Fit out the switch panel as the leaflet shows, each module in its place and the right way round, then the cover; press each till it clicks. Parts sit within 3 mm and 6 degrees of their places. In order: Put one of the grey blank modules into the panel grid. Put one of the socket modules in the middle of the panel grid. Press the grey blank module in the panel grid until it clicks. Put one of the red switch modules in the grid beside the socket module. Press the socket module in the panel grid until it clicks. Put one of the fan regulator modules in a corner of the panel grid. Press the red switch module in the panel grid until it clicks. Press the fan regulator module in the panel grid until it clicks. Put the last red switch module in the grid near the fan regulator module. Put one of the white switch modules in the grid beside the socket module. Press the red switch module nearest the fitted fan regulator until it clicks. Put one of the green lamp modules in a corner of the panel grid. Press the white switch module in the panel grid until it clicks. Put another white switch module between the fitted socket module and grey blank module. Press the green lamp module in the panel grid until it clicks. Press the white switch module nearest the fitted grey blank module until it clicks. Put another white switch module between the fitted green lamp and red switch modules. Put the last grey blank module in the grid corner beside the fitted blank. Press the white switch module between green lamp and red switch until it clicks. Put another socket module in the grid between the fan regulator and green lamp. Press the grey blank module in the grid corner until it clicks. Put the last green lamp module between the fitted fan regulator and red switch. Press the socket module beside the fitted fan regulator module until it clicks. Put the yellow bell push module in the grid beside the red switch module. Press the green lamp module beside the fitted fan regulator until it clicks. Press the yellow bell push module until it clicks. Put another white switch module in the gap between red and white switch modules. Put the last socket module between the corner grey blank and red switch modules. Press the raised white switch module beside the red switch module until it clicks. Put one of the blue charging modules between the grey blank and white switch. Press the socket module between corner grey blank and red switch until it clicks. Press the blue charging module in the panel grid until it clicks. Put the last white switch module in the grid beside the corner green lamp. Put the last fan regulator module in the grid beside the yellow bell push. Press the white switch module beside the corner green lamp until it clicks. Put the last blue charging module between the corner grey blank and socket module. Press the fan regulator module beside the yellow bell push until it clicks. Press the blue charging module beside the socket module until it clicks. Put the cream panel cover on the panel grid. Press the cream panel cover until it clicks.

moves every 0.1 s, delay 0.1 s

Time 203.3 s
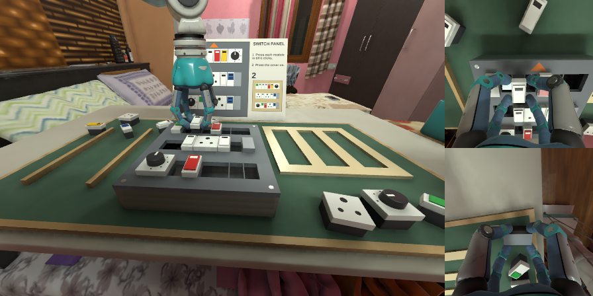C529 R593545280500600499415500447033t500477624i525500623m500524623r476500623e639468230 L486534337502600499575499566039t500526622i526500622m500474623r475500623e421456315

R499497499t500504498i497500499m500496498r504500498 L500481499t500497501i497500501m500503501r504500501
R497485500t500509497i491500497m500490496r510500496 L500485499t500490501i490500501m500511501r511500501
R491471501t500513495i486500494m500485493r517500493 L500493499500500501500t500489500r512500500
R474464505500499500500i485500493m500484493r517500493e492484516 Lt500488500i488500500m500513500r514500500
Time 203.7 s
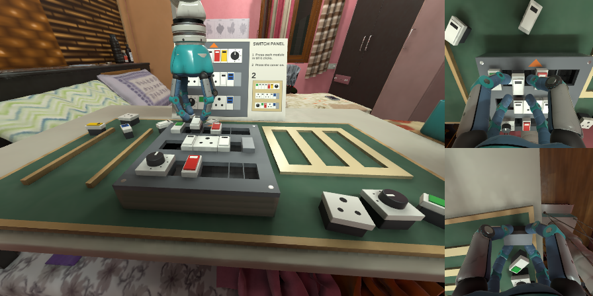C529 R592541280500600499415500447030t500479623i522500623m500522623r477500623e639467230 L486529337502600499576499566033t500523623i524500623m500477624r477500624e420454314

R456465509500498500500t500512494 L500498499501500501500t500488500i487500500m500512499r507500499
R441478512500497500500 L499499499t500495500i494500499m500507499r507500499
R434492514500497500500i487500494 L500500499501500501500t500495499i494500499m500505499r505500499e504496500
R431499515500496500500t500511495 L500505499t500497498i495500497m500505497r507500497
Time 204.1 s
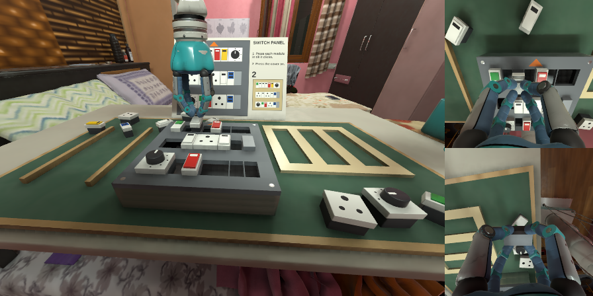C529 R572529285500600499417500444028t500480623i521500622m500521622r478500623e633462243 L486528337501600500575499566011t500512623i513500623m500488623r487500623e421453314

R431499514500495500500 L500508499t500498500i497500500m500502500r502500500
R430499514500495501500 L499511498t500498499i496500498m500505498r504500498
R431499514500495501500 L499514498t500494497i491500495m500509495r509500495
R431499514501495501500 L500518499t500490494i486500491m500514491r515500491
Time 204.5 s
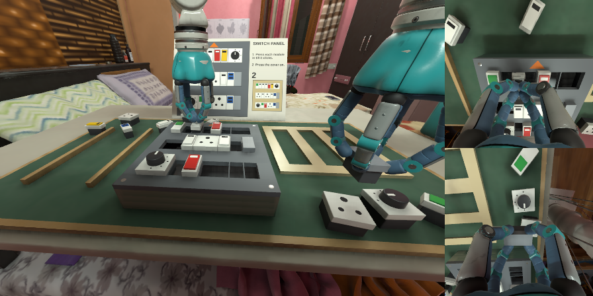C529 R541530292501600499421500438028t500480623i521500622m500521622r478500623e612466267 L486532337501600501575499566003t500509622i509500622m500492622r491500622e422454314

R434499513501496500500e440500528 L499521499i487500493m500513493r513500493
R444499511500497500500 L498519499t500493497i489500494
R458499509 L498514499t500495497m500511494r511500494
R478500506 L498501499t500502500i498500498m500502498r502500498
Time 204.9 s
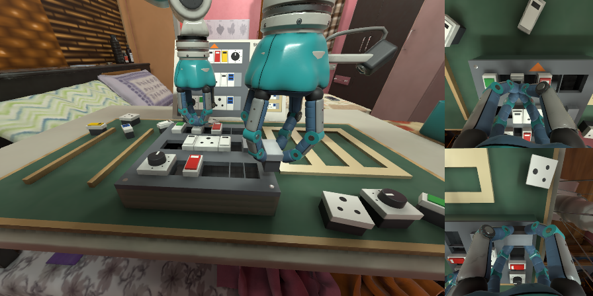C529 R515530298501600500425500434028t500480623i521500622m500521622r478500623e586467281 L487535338501600502575498566000t500506620i507500620m500494620r494500620e423456315

R492499503 L497487499t500517503i515500502m500485502r485500502
L490485505499502501500t500526503i526500503m500473503r473500503
R500498498 L480490511500506500500t500524502i525500503m500474503r474500503
L464497522500513500500
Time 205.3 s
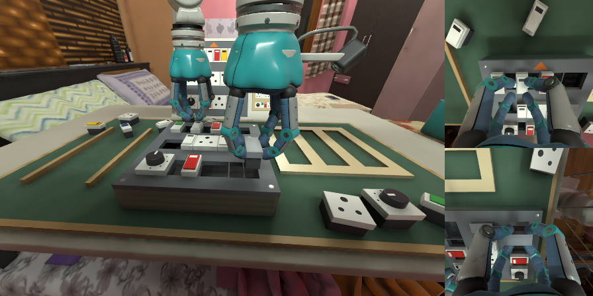C529 R511530298500600500425500434028t500480623i521500622m500521622r478500623e580468282 L484531339500600500577500564034t500526623i522500622m500478622r477500623e420454314

L451499531499519500500i508500500r492500500
L444499535499524500500
L443498536500528500500
L443498536500530500500e478505493
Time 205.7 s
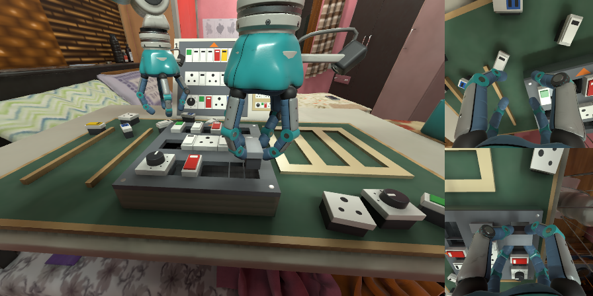C529 R511530298500600500425500434028t500480623i521500622m500521622r478500623e580468281 L462531353500600500593500537056t500535623i534500623m500466623r466500623e408457312

L443498536499530500500
L443498536499529500500
L445500535500526499500
L454506529501519499500
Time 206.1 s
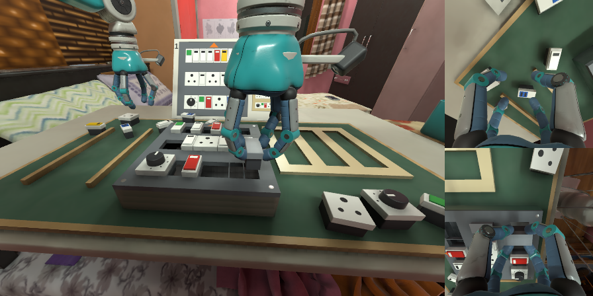C529 R511530298500600500425500434028t500480623i521500622m500521622r478500623e581468281 L437531370500600499600500495056t500535623i534500623m500465623r465500623e400461310

L466511521501513500500
Ri487499495m499485494r516499493 L482509512500507501500
Ri487499495m499485494r516499493 L494503504
Ri487499494m499485493r516499493
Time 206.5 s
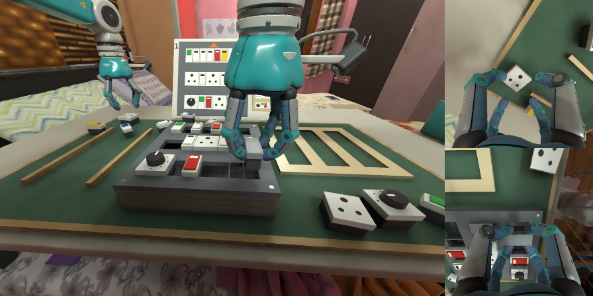C529 R511530298500600500425500434028t500480623i522500622m500521623r478500623e581468281 L424535378500600500598500479056t500535623i534500623m500465623r465500623e401467311

Ri487499494m499485493r516499493 L499499499
Ri487499494m499485493r516499493
Ri487499494m498485493r516499493
R500499499i487499494m498485493r516499493
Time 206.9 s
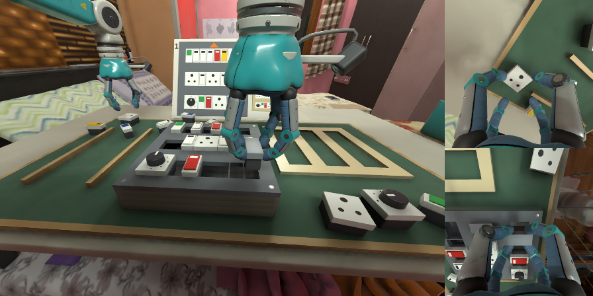C529 R511530298500600500425500434028t500480623i522500622m500521622r478500623e580468281 L424535378500600500598500479056t500535623i534500623m500465623r465500623e401467311

R500502498500501500500i487499494m498485493r516499492 L499500499
R501506497500502500500i487499494m498485493r516499492 L498502500
R501508497500502500500i487499494m498485493r516499493 L498506500
R500507499t500509496i490499496m499489495r512499495 L499510500
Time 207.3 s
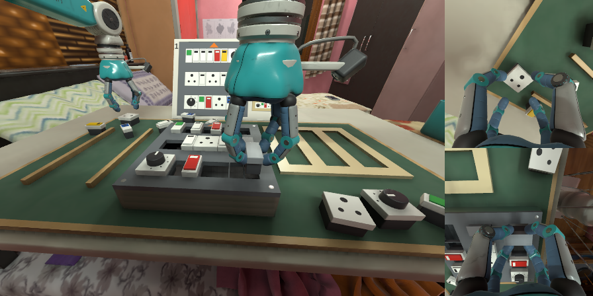C529 R511532298500600500424500436028t500479623i522500622m500521622r478500622e581469281 L423537378500600500598500479056t500535623i534500623m500465623r465500623e402468311

R500505499t500503499i496500499m500496499r504500499 L499513500
R500503499t500499500i501500500m500501500r499500500 L499513500
R500501499t500498500i502500500m500502500r498500500 L500511499
Rt500497500i503500500m500503500r497500500 L500507499t500496500i496500500m500505500r504500500
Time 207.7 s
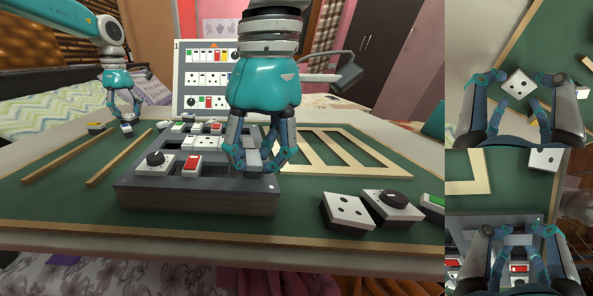C529 R511535298500600500423500436031t500478623i523500623m500523623r477500623e581471281 L423543378500600500598500479056t500535623i534500623m500465623r465500623e402471311

Rt500496500i504500500m500504500r496500500 L500504500t500490500i490500500r510500500
R500498499t500492500i508500500m500508500r492500500 L500502500t500490500i495500500m500505500
R500491499m500506500r494500500 L500501499t500495500i495500500m500505500r505500500
R500484499t500506499i496500500m500496500r504500500 Lt500501500i496500500m500505500r500500499
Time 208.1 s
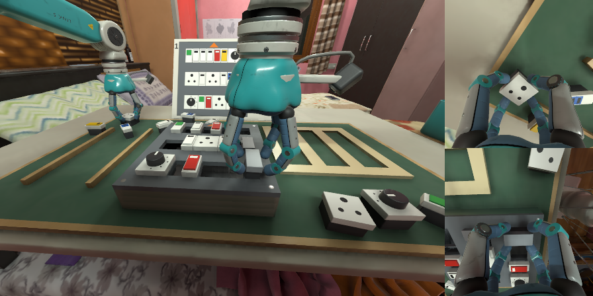C529 R512534298500600499423500436043t500472623i529500623m500528623r471500623e581471281 L423545379500600500598500479043t500527623i528500623m500470623r472500623e403472312

R499487500t500512499i489500500m500489500r511500500 Lt500498499i497500499m500503499r504500499
R499494500t500512500m500489500r512500500 Lt500492498i492500497m500508497r510500497
Rt500511500i489500500m500488500r512500500 Lt500488496i486500495m500514495r516500495
R500498499t500510500i489500500m500488500r512500500 L500498499t500487495i484500494m500516494r518500493
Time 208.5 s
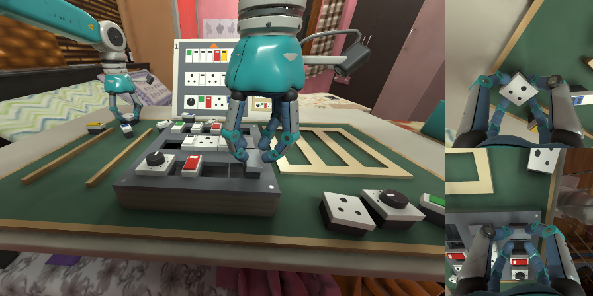C529 R511530298500600500423500436025t500482623i521500623m500520623r480500623e581468281 L423545379500600500598500479041t500526623i527500623m500472623r473500623e403473312

Rt500505500i490500500m500495500r505500500 L500493498m500516494
R500500499t500503500i495500500m500494500r506500500 L501486497501499500500
R500504499i498500499m500497499r504500499 L506475492501495500500
R499508499t500505498i494500497m500491496r509500496 L512467486500491500500
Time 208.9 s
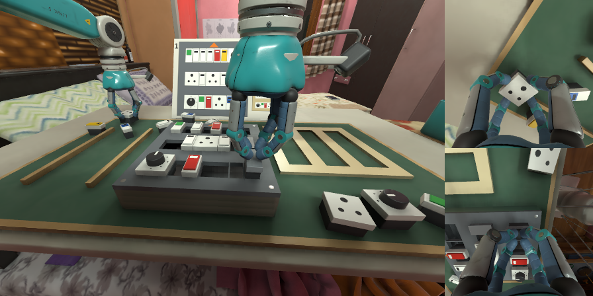C529 R511531298500600500423500436009t500489623i511500623m500512624r488500624e581468281 L424541378500600500598500480040t500525623i526500623m500472623r474500623e402471311

R500511499t500502499i497500499m500496498r504500498 L520464477500484500500
R500514499t500505497i492500496m500492496r507500496 L528468468500477500500e487470489
R500518499t500507496i487500493m500488493r512500493 L534480461500470500500
R501521499500500500500t500508495i486500492m500487492r513500492 L538492457500465499500
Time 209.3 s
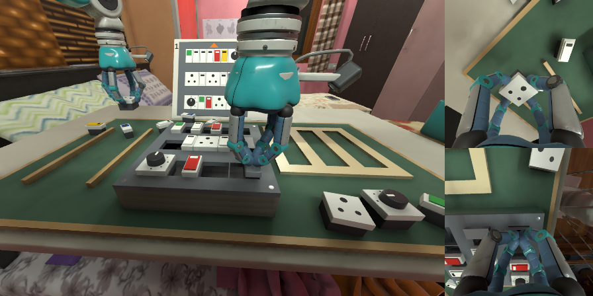C529 R511535298500600500423500436001t500493621i508500621m500507621r493500621e581471282 L434528366500600501600500509040t500525623i526500623m500472623r474500623e396460308

R501519499i488500493 L540498456500463499500
R501513499t500506497m500489494 L541499456500462500500
R501499499t500500499i496500497m500497497r504500497 L540500456500462500500
R502485499t500487503i511500502m500511502r489500502 L540500457500463499500
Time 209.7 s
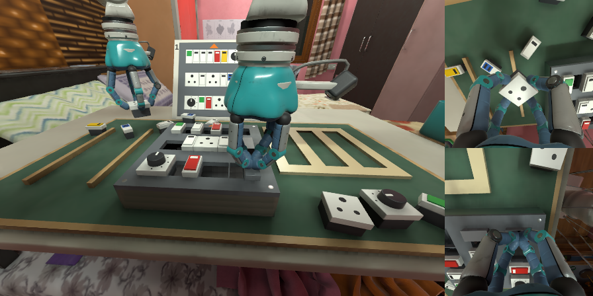C529 R511536298500600500423500436000t500493620i507500620m500506620r494500620e581472282 L452527346501600501580499560040t500525623i526500623m500472623r474500623e395453306

R508483497500502500500t500479503i521500503m500521503r479500503 L540498455500463499500
R518491494501505500500t500481503i521500503m500521503r479500503 L540498455500463499500e522487506
R534497492500510500500t500488501e534494490 L536498460500464499500e526490507
R548498490500514501500 L530499467500468500500e524494507
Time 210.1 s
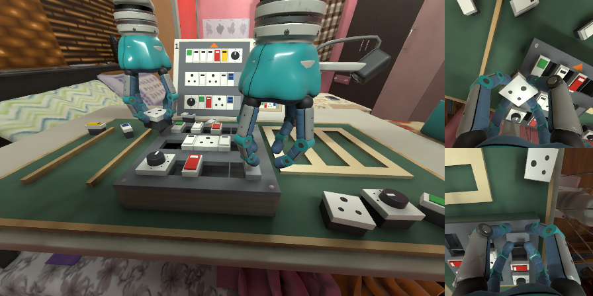C529 R517532297500600500420500440037t500474623i525500623m500525623r475500623e585469281 L469527327502600501537499593040t500525623i526500623m500472623r474500623e402448307

R556498488500519501500 L519503478500477500500i484501494r517501494e516497505
R559499487500523500500 L509507489500487499500
R559499487500525499500 L502506497500494499500
R558499487500525500500 Li485501494r517501494
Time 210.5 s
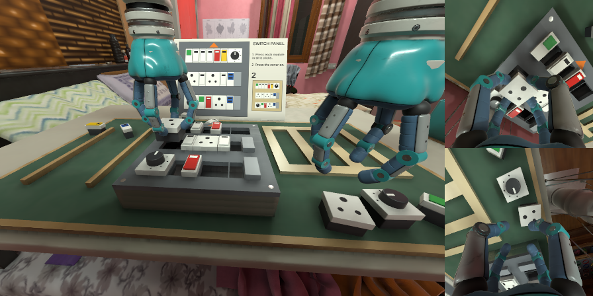C529 R542532291500600500405500468045t500471623i529500623m500529623r471500623e607467271 L476529319502600501508499600040t500525623i526500623m500472623r474500623e409447310

R558499486500523500500 L500499500i485501494m499516494r517501494
R556500487500519500500 L500499499i485501494m499516494r517501494
R545507490500514500500e528496464 Li485501494m499516494r517501494
R533513493499509499500 Li485501494m499516494r517501494
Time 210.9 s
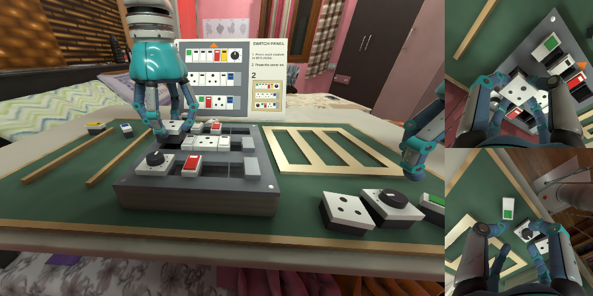C529 R567532286499600501400499500045t500471623i529500623m500529623r471500623e627466252 L476529319502600501507499600040t500525623i526500623m500472623r474500623e409448310

R517510496499504499500 Li485501494m499516494r517501493
R506504498 Li485502494m499516494r517502493
Li485502494m499516494r517502493
Li485502494m499516494r517502493
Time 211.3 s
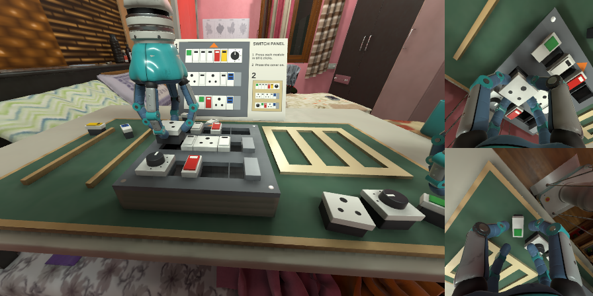C529 R573536284500600500400500506045t500471623i529500623m500529623r471500623e632466245 L476530319502600501507499600040t500525623i526500623m500472623r474500623e409448310

Li485502494m499516494r517502494
Li485502494m499516494r517502494
R499500500 Li485502494m499516494r517502493
R500503500501501500500 L500502500i485502494m499516494r517502493
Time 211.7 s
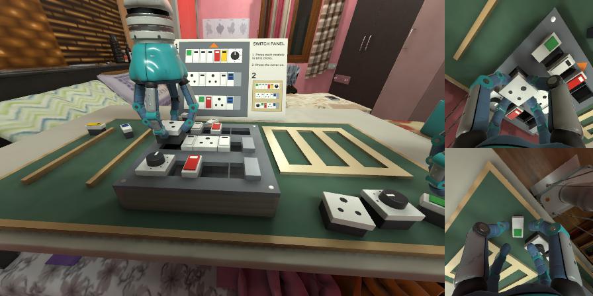C529 R573536284500600500400500505045t500471623i529500623m500529623r471500623e632466245 L476530319502600501507499600040t500525623i526500623m500472623r474500623e409448310

R500507500 L500505501500500499500i485502494m499516494r517502493
R500509500 L500506500i485502494m499516494r517502493
R500509500 L499506500t500491497i488501496m499512496r513501496
R501509500 L500505499t500497499i496501499m500504499r504501499
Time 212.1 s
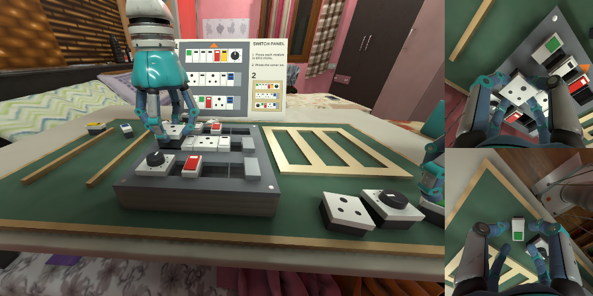C529 R573540285500600500400500506045t500471623i529500623m500529623r471500623e632468246 L477532319503600500507499600040t500525623i526500623m500472623r474500623e409449310

R500509499 L500504499t500501500i501500500m500499500r499500500
R500507499 Lt500502500i502500500m500498500r498500500
R500505500 Lt500503500i503500500m500497500r497500500
R500503500 Lt500504500i504500500m500496500r495500500
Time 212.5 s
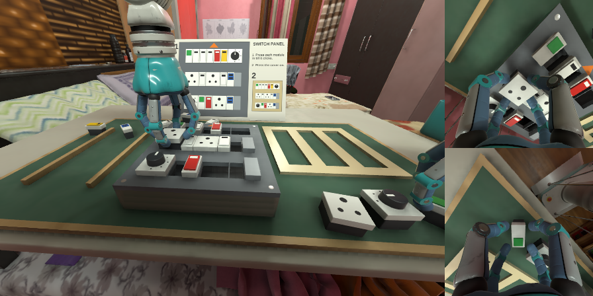C529 R573544285500600501400500506045t500471623i529500623m500529623r471500623e631471246 L477534319503600501507499600044t500528623i529500623m500470623r472500623e410450311

R500501499t500505500i495500500m500495500r505500500 L500499499t500506500i506500500m500495500r492500500
R500500499t500506500i494500500r506500500 L500492499i504500500m500497500r491500501
R500500499t500506500m500495500r506500500 L500484499t500495500i495500500m500505500r502500501
Rt500506500i494500500m500494500r506500500 L500486499500500501500t500488500i488500500m500512500r511500500
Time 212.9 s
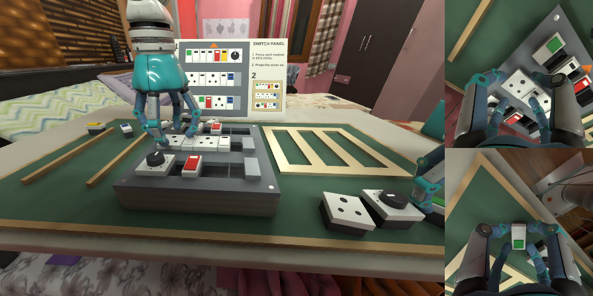C529 R573545285500600500400500506037t500475623i525500623m500526623r475500624e631471246 L476532319503600500507499600054t500533623i534500623m500466623r466500623e409450310

Rt500503498i495500498m500495498r505500498 L500493499t500488500i488500500m500512500r512500500
Rt500507497i489500496m500490496r511500496 L501498499500500501500t500489500i488500500m500512500r512500500
Rt500511494i484500492m500484492r516500492 L501499498500500502500t500495500i495500500m500506500r505500500
R499496499 Lt500496500i495500500m500506500r506500500
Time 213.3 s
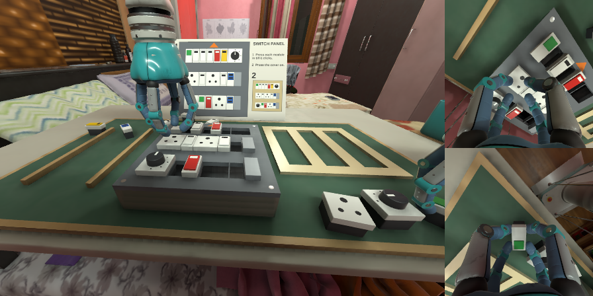C529 R574545285500600500400500506031t500478623i522500623m500522623r478500623e631472246 L477530319502600500507499600027t500519623i520500623m500479624r479500623e410448310

R498492499t500510496i485500493r515500493 L500501499500500501500t500497499i495500498m500505498r505500498
R497485500m500486494 L500505499t500493497i490500496m500510496r510500496
R495478500500501500500 L500508499t500500499i499500500m500501500r501500500
R487472501500502500500 L500510499t500502501
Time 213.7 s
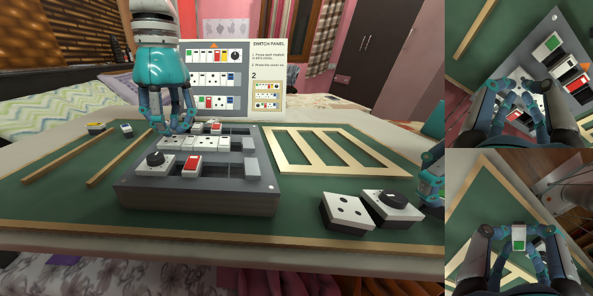C529 R573541285500600500400500507029t500479622i522500622m500522622r479500622e631470247 L477531319500600500507500600014t500514622i513500621m500487621r486500621e411448310

R479469502500503500500 L500512499m500496502
R471471504500504501500 L500515500
R466476505499506501500 L499519500
R462485507499507500500e472493530 L499520500
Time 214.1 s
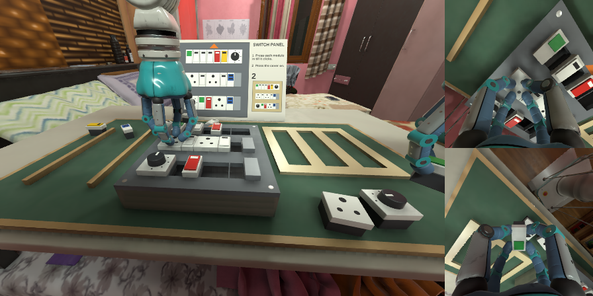C529 R563529287500600501401500512029t500479622i522500622m500522622r479500622e627465253 L477535319500600501507499600018t500516622i516500622m500485622r484500622e412451312

R458493509499508500500e470497531 Li501500501m500498502r498500502
R515503500500498500500e510502489 L500500503500500500500t500499500i497500500m500502500r502500500
Re526503474 Lt500494498i491500497m500508497r508500497
L502501500t500490495i485500492m500515492r515500492
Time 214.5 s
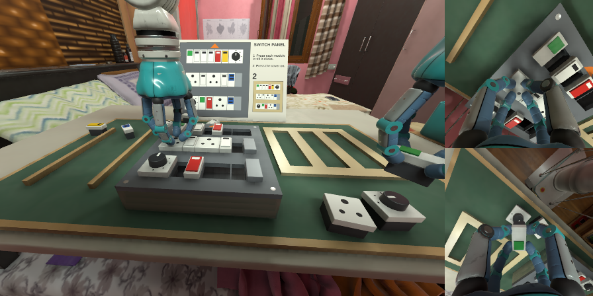C529 R560528287501600500401501515029t500479622i522500622m500522622r479500622e622464258 L477535320501600502507498600017t500515622i515500622m500485622r485500622e412451311

R498498499500499500500 Lt500491496i487500493
Lm500508496r508500496
R501499499 L501494499499500500500t500515504i517500505m500483505r483500505
L499486498t500521504i523500505m500478505r477500505
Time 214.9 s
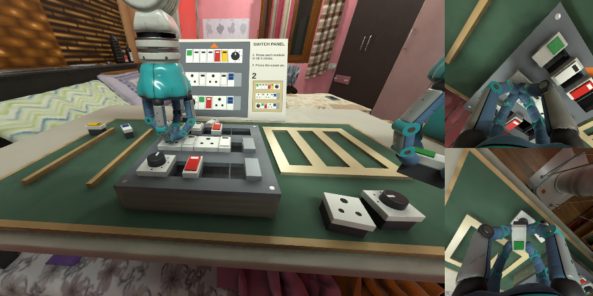C529 R560528287500600500401500514029t500479622i522500622m500522622r479500622e624464256 L477535319501600501507499600003t500509620i507500618m500492618r493500618e412451311

L497484498499499500500
Lr488500502
hold
L500498499
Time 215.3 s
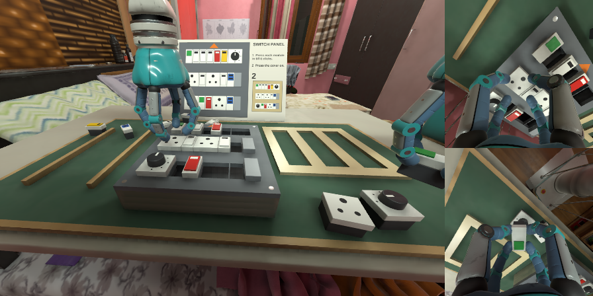C529 R560528287500600500401500514029t500479622i522500622m500522622r479500622e624464256 L477531319501600500507500600043t500529623i528500623m500472623r472500623e410449311

hold
hold
R489496501500502500500 L492499503499508500500
R476494503500504500500 L483499509499518500500
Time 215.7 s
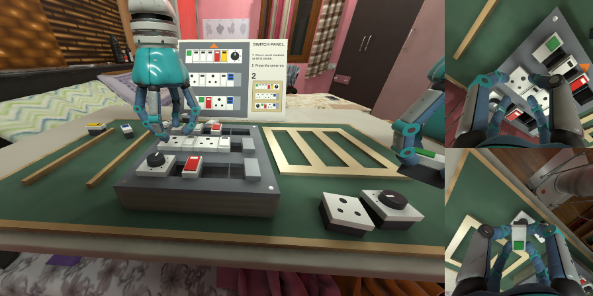C529 R559528287500600500401500514029t500479622i522500622m500522622r479500622e624464256 L476531319500600500508500600045t500529623i529500623m500471623r471500623e410449311

R456495506500507500500 L468499517500531500500
R442497509500511500500 L457499523499542500500
R437498509500514500500 L452499526499546500500
R437498509500517500500 L452499526499547499500
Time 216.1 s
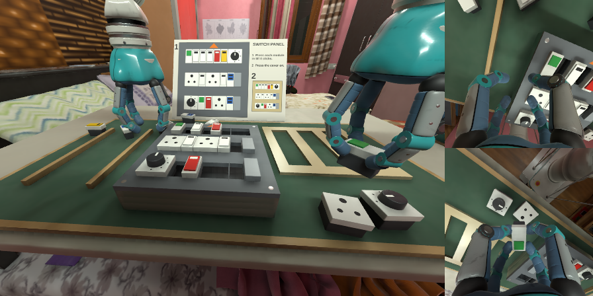C529 R539526291500600500404500527029t500479622i522500622m500522622r479500622e610465268 L461531328500600499556501583045t500529623i529500623m500471623r471500623e399451307

R439499508500519501500e443499526 L453499526499547499500e472503484
R439499508500520501500 L452499526500547500500e478502486
R438499508499520500500 L452498526500547500500
R439499508499518500500 L453498526499547500500
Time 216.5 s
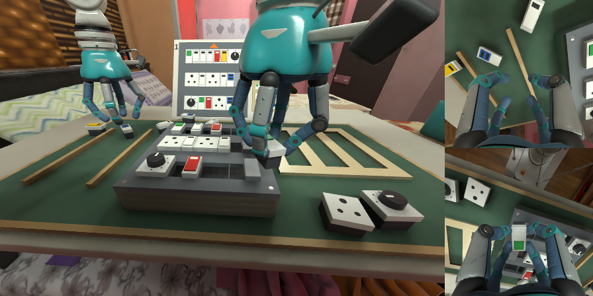C529 R512527295500600499416501554029t500479622i522500622m500522622r479500622e585465280 L440531340500600500596500526045t500529623i529500623m500471623r471500623e387453300

R442499508500516500500 L453499526499547500500
R449499507501513500500 L454499525500547499500
R459500505501510501500 L457501523500544499500
R475506503500506501500 L465508519500538500500
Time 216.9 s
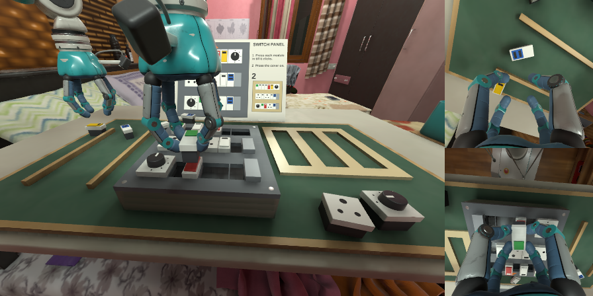C529 R487527299501600498430502571029t500479622i522500622m500522622r479500622e559466283 L419532352500600499591499458045t500529623i529500623m500471623r471500623e380456296

R490510502500503500500 L475513514500528500500
R498507501 L488509507500515500500
L497503502501506500500
R500499499
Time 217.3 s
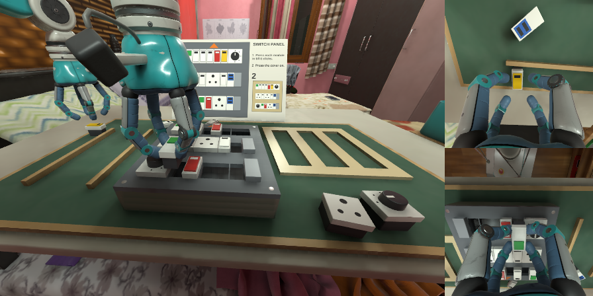C529 R483530300501600498433502575029t500479622i522500622m500522622r479500622e551469282 L410536357500600499572499430045t500529623i529500623m500471623r471500623e379460296

L500499499500500500500
R500499499i486499494r514499494
Ri486499494r514499494
Ri486499494r514499494
R501499500501501500500i486499494r514499494 L500499499
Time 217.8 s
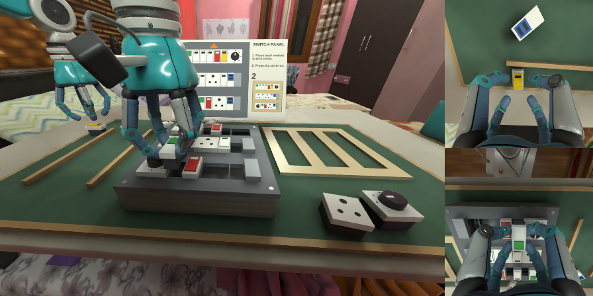C529 R483530300501600498433502574029t500479622i522500622m500522622r479500622e552469282 L410536358500600500571500430045t500529623i529500623m500471623r471500623e379461296

R501501501501501499500i486499494r514499494 L499501500
R501505501i486499494r514499494 L498503501
R500508500i486499494r514499494 L498505501e503501503
R500508500i486499494r514499494e499502500 L499507500e503500503
